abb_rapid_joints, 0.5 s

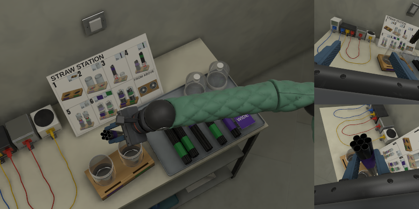R joints 113 30 -94 96 -84 48 -10, 853 87 351, 46 59 -66, 89 -28 36, 33. L joints 36 97 -36 139 10 -34 -88, 656 419 245, 97 -19 -12, -18 -98 8, 110. Torso joints 464. Base. Camera 379 234 1407, 39 -27 -88, -59 -81 -2
T_ROB_R: MoveAbsJ [112.5,30.1,-94.0,96.5,-84.3,48.1,-9.5], vmax, fine, tool0;
T_ROB_R: g_MoveTo 32.5;
T_ROB_L: MoveAbsJ [35.7,97.2,-35.7,139.3,9.8,-33.6,-87.8], vmax, fine, tool0;
T_ROB_L: g_MoveTo 110.0;
Set_torso [464.1];
Set_base [0.0,0.0,0.0];

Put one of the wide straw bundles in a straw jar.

T_ROB_R: MoveAbsJ [107.5,25.6,-92.9,91.6,-83.9,37.9,10.7], vmax, fine, tool0;
T_ROB_R: g_MoveTo 20.0;
T_ROB_L: MoveAbsJ [35.8,97.3,-35.5,139.4,10.0,-33.7,-87.9], vmax, fine, tool0;
Set_torso [463.2];
Set_base [-0.1,0.2,0.0];
